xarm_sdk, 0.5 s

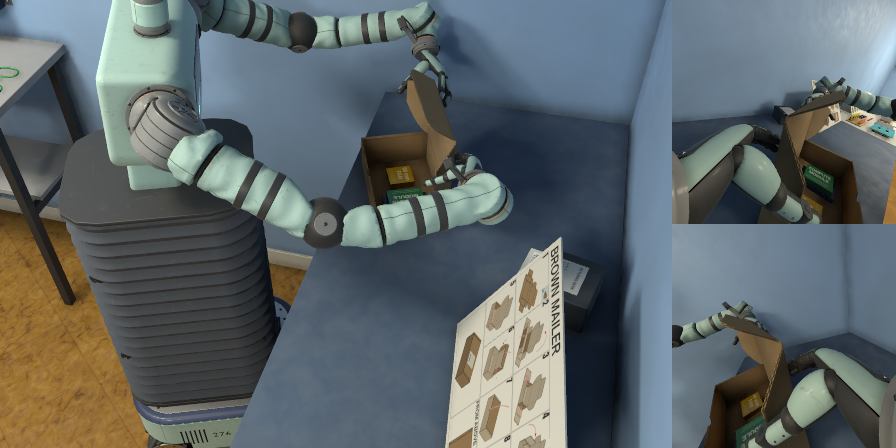R 561 -158 172, -58 62 -52, 73 68 -1, 81, tips 13 -10 103, 17 90 104, 4 90 105. L 560 92 171, -58 -63 -52, -74 67 1, 81, tips 13 10 103, 18 -89 104, 3 -90 105. Base. Camera 276 -1290 1173, 4 71 -70, 99 -10 -4
right.set_servo_cartesian([561.5, -158.2, 171.5, -179.3, -58.5, 132.4])
right.set_gripper_position(850)
right.move_thumb(12.9, -10.3, 103.1)
right.move_index(17.5, 89.6, 104.0)
right.move_middle(3.6, 89.6, 105.3)
left.set_servo_cartesian([559.7, 92.0, 170.8, 179.3, -58.6, -131.8])
left.set_gripper_position(850)
left.move_thumb(12.8, 10.1, 103.1)
left.move_index(17.8, -89.0, 103.8)
left.move_middle(3.0, -89.7, 104.7)
base.move(0.0, 0.0, 0.0)

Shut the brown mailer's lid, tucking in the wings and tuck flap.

right.set_servo_cartesian([561.5, -158.1, 171.6, -179.3, -58.5, 132.4])
right.set_gripper_position(776)
right.move_thumb(12.9, -4.0, 105.0)
right.move_index(17.3, 85.0, 105.9)
right.move_middle(3.6, 80.6, 105.3)
left.set_servo_cartesian([559.6, 91.9, 170.8, 179.3, -58.7, -131.8])
left.set_gripper_position(641)
left.move_thumb(13.0, 3.3, 104.8)
left.move_index(17.7, -83.3, 105.4)
left.move_middle(3.0, -78.4, 104.7)
